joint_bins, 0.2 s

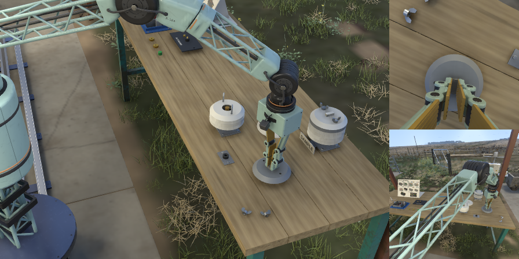R joints 70 67 56 0 57 -48, 391 -974 64, 1 0 -100, 37 93 0, 11. Torso joints 170. Base. Camera -789 -1374 1201, 66 40 -63, 52 -85 1

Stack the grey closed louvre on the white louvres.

123 116 144 128 124 144 0 128 128 128 128
